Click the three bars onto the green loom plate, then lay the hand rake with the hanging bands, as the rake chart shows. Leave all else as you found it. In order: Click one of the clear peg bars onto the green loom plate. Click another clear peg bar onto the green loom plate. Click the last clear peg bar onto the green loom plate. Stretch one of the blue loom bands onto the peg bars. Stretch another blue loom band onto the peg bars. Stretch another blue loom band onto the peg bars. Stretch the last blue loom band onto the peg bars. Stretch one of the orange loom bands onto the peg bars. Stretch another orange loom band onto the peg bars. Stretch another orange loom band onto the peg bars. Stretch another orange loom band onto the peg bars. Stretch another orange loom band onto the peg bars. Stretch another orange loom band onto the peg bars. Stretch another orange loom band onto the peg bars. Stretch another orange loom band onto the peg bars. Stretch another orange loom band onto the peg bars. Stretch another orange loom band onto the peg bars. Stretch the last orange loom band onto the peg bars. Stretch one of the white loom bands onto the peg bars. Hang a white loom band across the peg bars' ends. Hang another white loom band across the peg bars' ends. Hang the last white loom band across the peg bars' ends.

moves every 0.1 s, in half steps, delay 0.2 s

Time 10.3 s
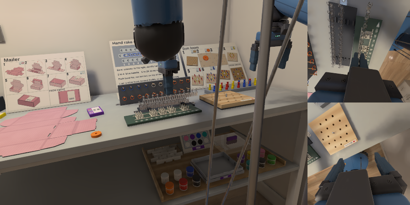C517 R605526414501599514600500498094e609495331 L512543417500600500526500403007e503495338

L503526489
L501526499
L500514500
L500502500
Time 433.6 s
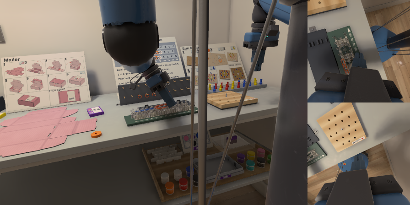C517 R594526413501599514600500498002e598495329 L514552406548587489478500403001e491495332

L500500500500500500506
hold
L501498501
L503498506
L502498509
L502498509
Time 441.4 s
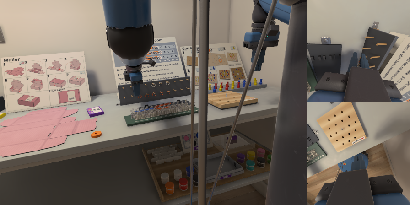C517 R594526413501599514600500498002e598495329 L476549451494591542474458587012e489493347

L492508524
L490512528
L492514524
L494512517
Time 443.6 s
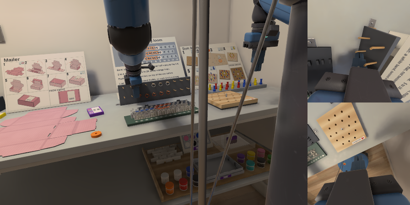C517 R594526413501599514600500498002e598495329 L474554459494590542474458587000e487490356

hold
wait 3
L500500497
hold
hold
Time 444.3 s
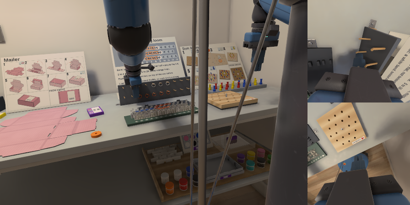C517 R594526413501599514600500498002e598495329 L474554459494590543474458587000e487490355

hold
L500500500500500500512
hold
hold
hold
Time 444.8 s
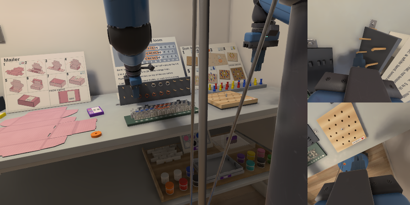C517 R594526413501599514600500498002e598495329 L474554458494590542474458587000e487491355

hold
hold
hold
hold
L500498500500500500497
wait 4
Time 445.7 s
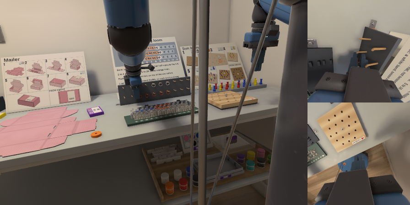C517 R594526413501599514600500498002e598495329 L474554458494590542474458587011e487491355

hold
hold
L500500500
hold
L500500500500500500496
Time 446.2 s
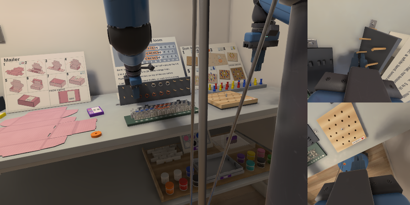C517 R594526413501599514600500498002e598495329 L474554458494590542474458587007e487491355

hold
hold
hold
hold
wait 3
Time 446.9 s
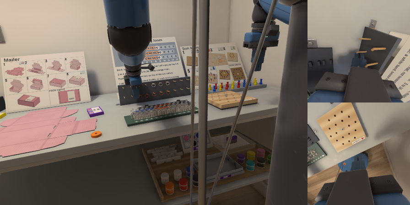C517 R594526413501599514600500498002e598495329 L474554458494590542474458587000e487491355

hold
L500500500500500500512
hold
hold
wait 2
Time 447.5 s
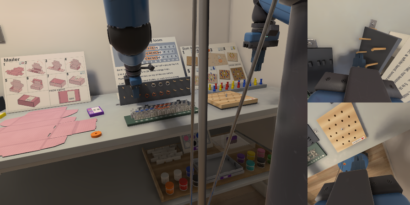C517 R594526413501599514600500498002e598495329 L474554459494590542474458587000e487490355

hold
hold
hold
hold
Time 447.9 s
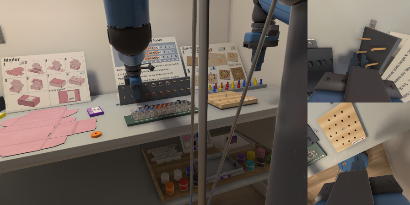C517 R594526413501599514600500498002e598495329 L474554459494590542474458587012e487490355

hold
hold
hold
hold
L500500503500500500495
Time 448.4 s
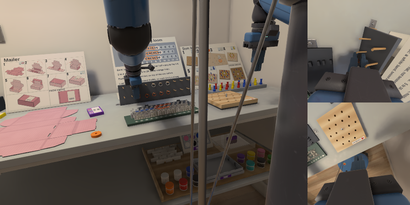C517 R594526413501599514600500498002e598495329 L474554459494590542474458587012e487490355

L498500504
hold
hold
hold
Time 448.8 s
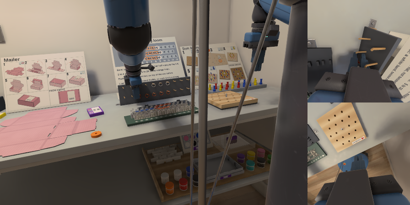C517 R594526413501599514600500498002e598495329 L474554459494590542474458587012e487490356

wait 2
L499498501
L500498503
hold
L500500500
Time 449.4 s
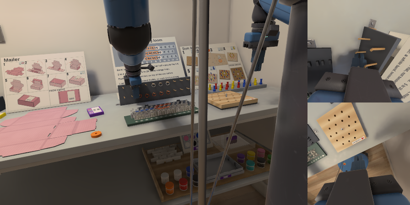C517 R594526413501599514600500498002e598495329 L474554459494590542474458587004e487490356

L499500499
L499498496500500500509
hold
hold
hold
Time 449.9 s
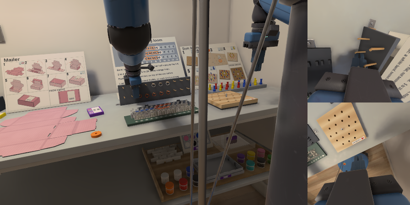C517 R594526413501599514600500498002e598495329 L474554459494590542474458587004e487490356

hold
hold
hold
hold
L499500499500500500497
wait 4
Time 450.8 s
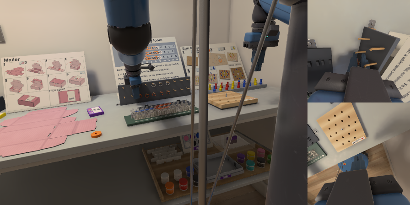C517 R594526413501599514600500498002e598495329 L474554459494590542475458587013e487490356

L499500499500500500497
hold
L499500499501500499497
hold
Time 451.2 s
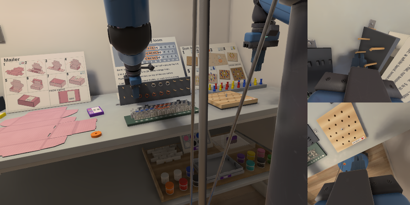C517 R594526413501599514600500498002e598495329 L474554459494590542475458587004e487490356

L499500499
hold
hold
hold
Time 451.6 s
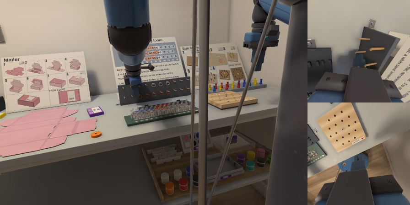C517 R594526413501599514600500498002e598495329 L474554459494590543475457587000e487490355

L499500499499500499512
hold
hold
hold
hold
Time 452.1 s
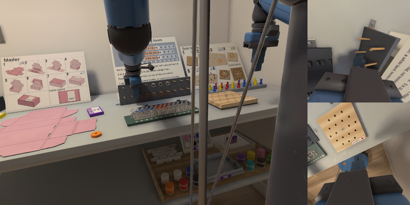C517 R594526413501599514600500498002e598495329 L474554459494591542475458587000e487490356

hold
hold
hold
hold
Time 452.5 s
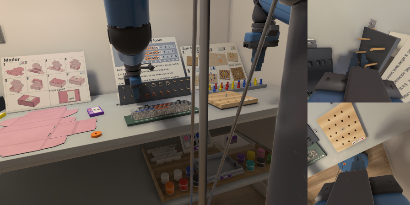C517 R594526413501599514600500498002e598495329 L474554459494591542474458587012e487490356

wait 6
L499498501500500500497
hold
hold
hold
L499500499
L499500499501500499497
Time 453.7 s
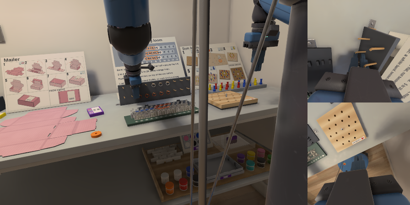C517 R594526413501599514600500498002e598495329 L474554459494591542474458587010e487490356

hold
hold
hold
hold
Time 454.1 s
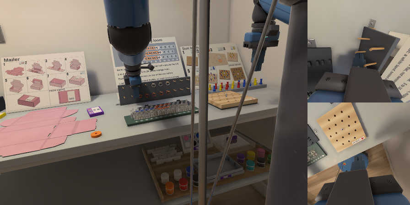C517 R594526413501599514600500498002e598495329 L474554459494590542474458587001e487490356

L500496497
L500490494
L503490486
L505496476
L508498468499498499500
L512502459496496498500
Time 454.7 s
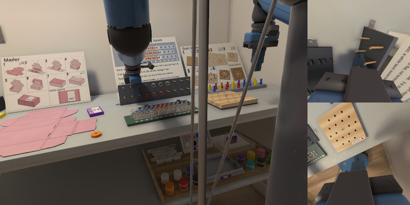C517 R594526413501599514600500498002e598495329 L474553458495590542474458587001e487491354

L511498471487492495500
L512496472478486491500
L514494477468478489500
L516492479462474489500
